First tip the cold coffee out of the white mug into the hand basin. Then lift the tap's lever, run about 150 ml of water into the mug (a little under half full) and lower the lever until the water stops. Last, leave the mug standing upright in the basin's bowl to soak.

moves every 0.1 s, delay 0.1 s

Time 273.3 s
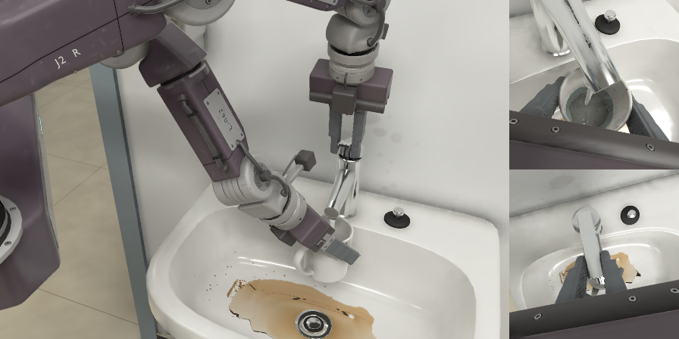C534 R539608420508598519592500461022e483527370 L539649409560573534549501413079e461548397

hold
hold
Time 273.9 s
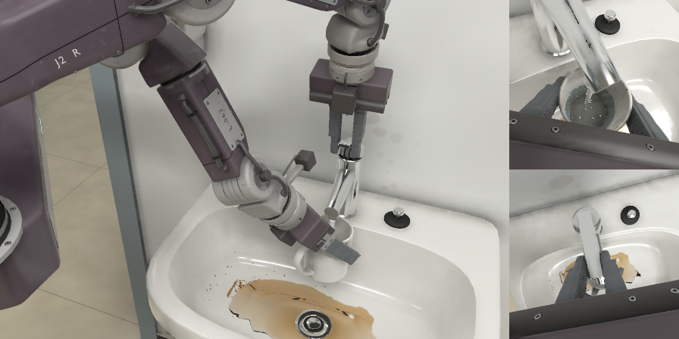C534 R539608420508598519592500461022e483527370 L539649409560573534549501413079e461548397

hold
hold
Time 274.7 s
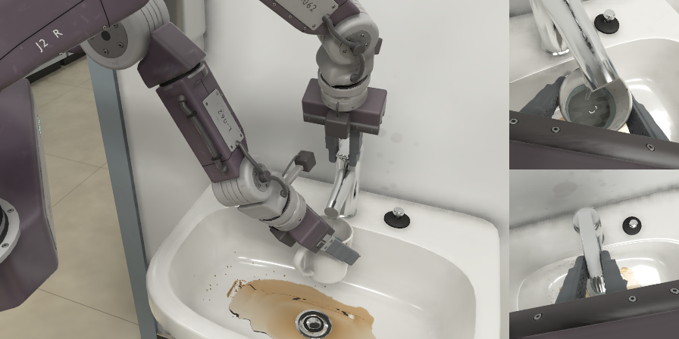C534 R539612418516590540592500462022e481517364 L538649409560572534549501413079e461548397

R498505499507501497500
R498505499503501499500
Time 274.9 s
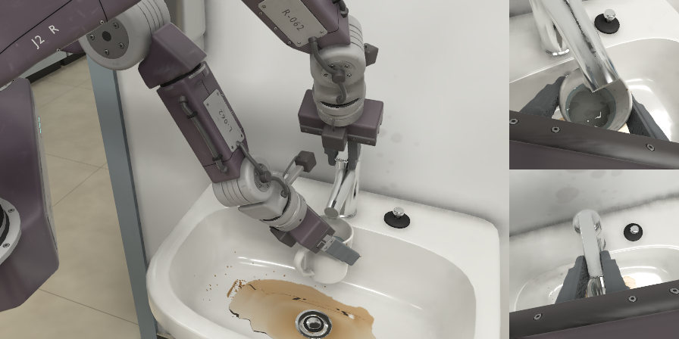C534 R539613418520586547592500462022e481515362 L538649409560573534549501413079e461548397

R498505499
L499498499
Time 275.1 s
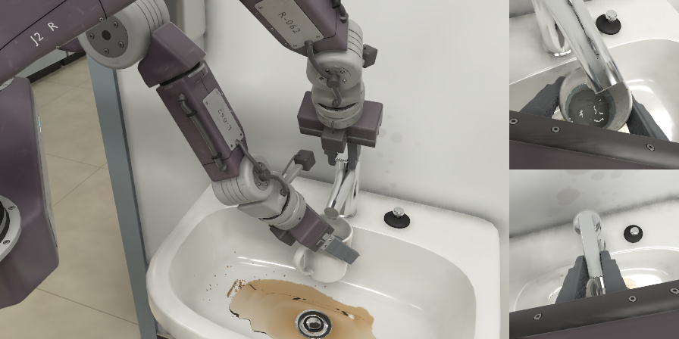C534 R539613418520585548592500462022e482514361 L538649409560573534549500413079e461548397

hold
hold
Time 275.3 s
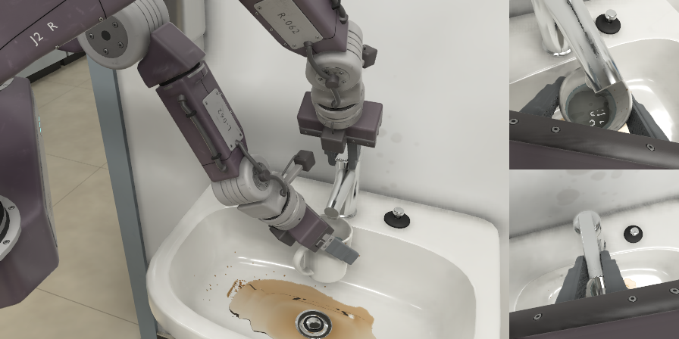C534 R539613418520585548592500462022e482514361 L538649409560573534549500413079e461548397

R498505499501501500528 L496502496
L492506492
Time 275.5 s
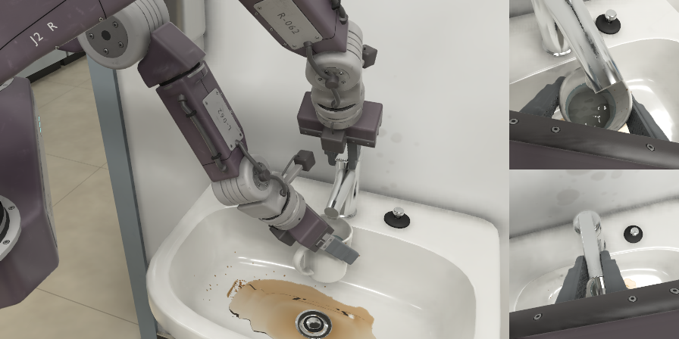C534 R539613418520585548592500462022e482514361 L538649409560572534549500413079e461548397

R497506499501501500500 L484514491
R498499501 L477520493500501500500
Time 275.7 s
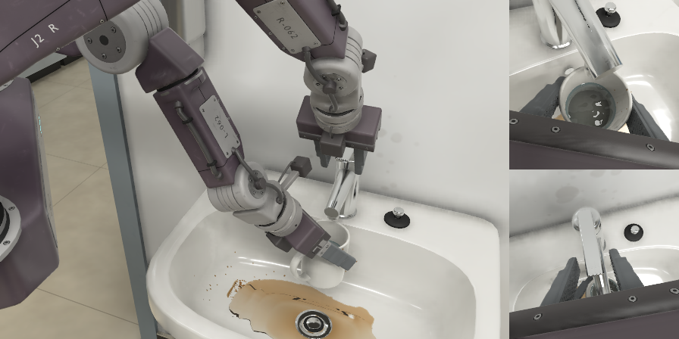C534 R539614418520585549592500461050e482515361 L536652407560572534549500413079e461549395

R497490499497500501500 L475524495499502500500
R496480496493500503500 L477525498499502500500
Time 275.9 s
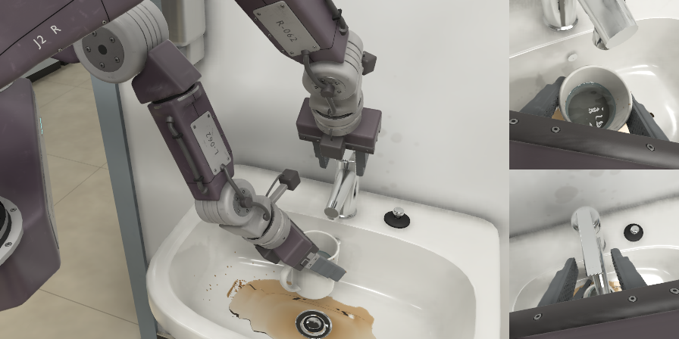C534 R539614418520585549592500461050e482514361 L532657406561572533548500412079e460551394

R494473490494500502500 L483524501
R493468484497500501540 L489520501500501500500
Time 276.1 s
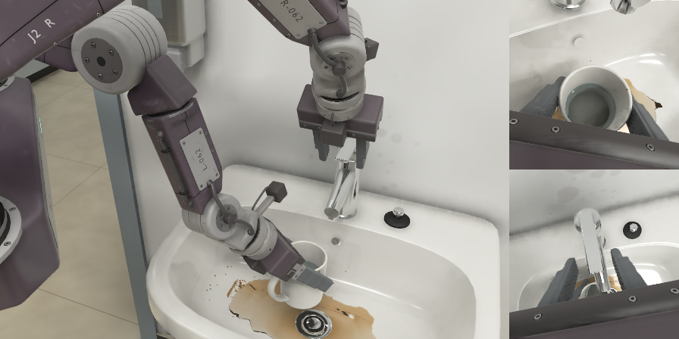C534 R538609417518588544592500461050e481513361 L527663406561573532547500412079e460555393

R492465482500500500540 L494514500
R492466483500500500540 L496510499
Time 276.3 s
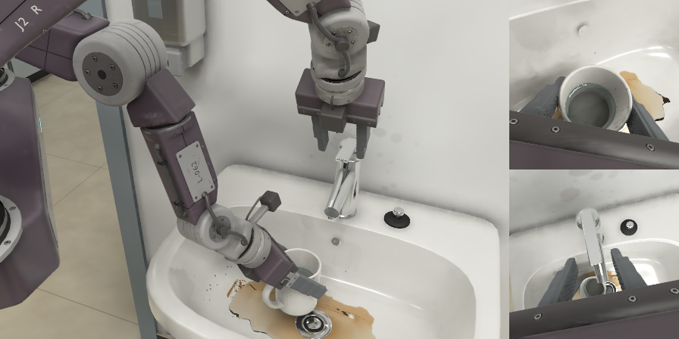C534 R537602413518588543592500461050e478508359 L526668406561572532546500411079e459559393

R493472486500500500540 L498504500
R495480490500500500520
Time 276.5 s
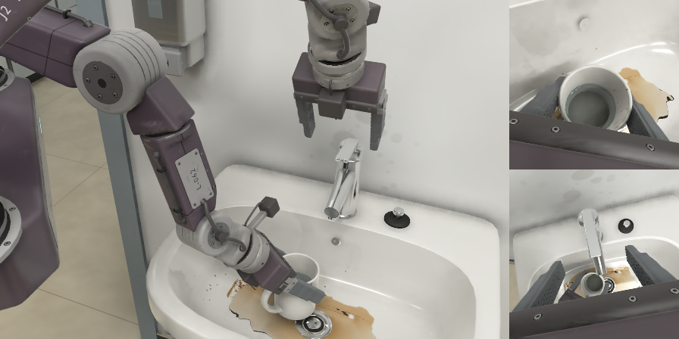C534 R535594409519588544592500461090e473500354 L525670406561572532546500411079e459562393

R497489495
R498496499 L499498500
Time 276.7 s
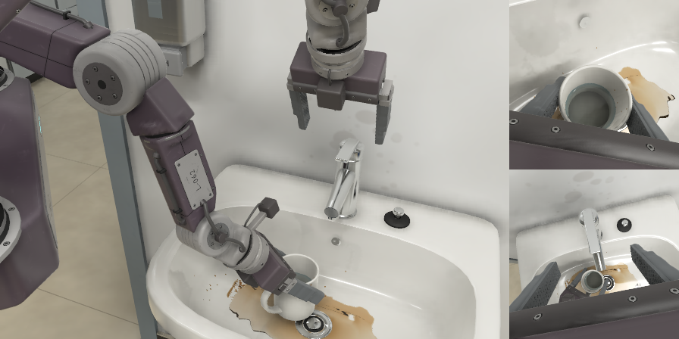C534 R534591408519588544592500461110e472499353 L525670406561572532546500411079e459562393

hold
hold
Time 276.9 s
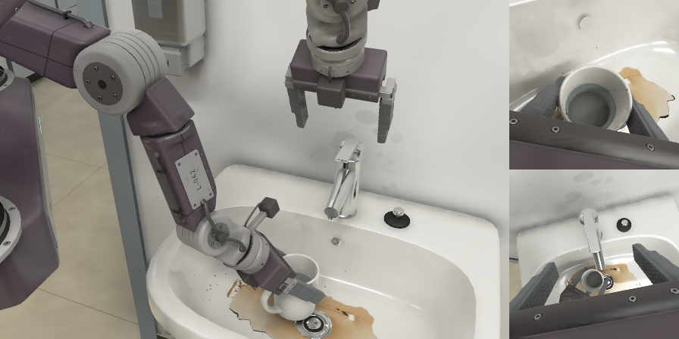C534 R534591407519588543592500461110e472499353 L525670406561572532546500411079e459562393

hold
hold
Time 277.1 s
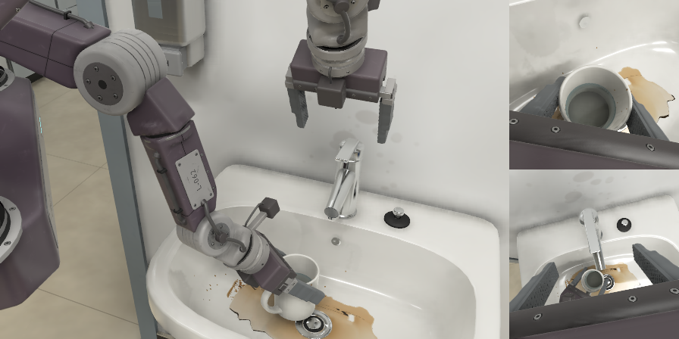C534 R534591407519588543592500461110e472499353 L525670406561572532546500411079e459562393

L499499500
L499502500
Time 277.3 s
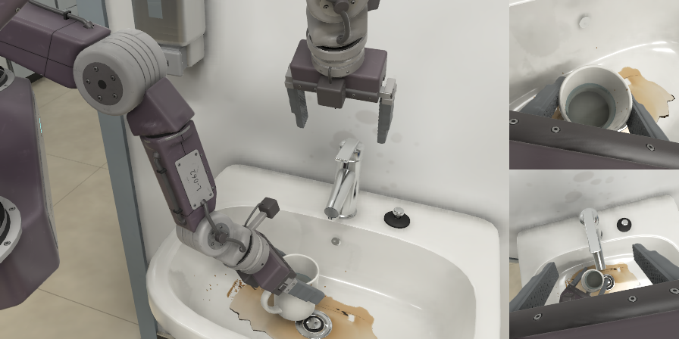C534 R534591407519588543592500461110e472499353 L525670406561572532546500411079e459562393

L499503500
L498504500
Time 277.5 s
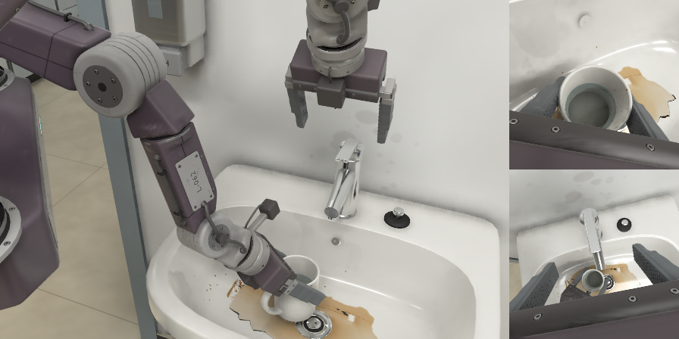C534 R534591407519588543592500461110e472499353 L525671406561572532546500411079e459563393

L498504500
L498498500
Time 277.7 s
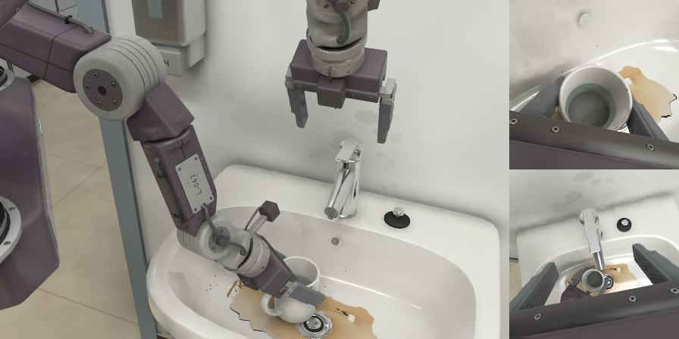C534 R534591407519588543592500461110e472499353 L526671406561572532546500411079e459564393

hold
hold
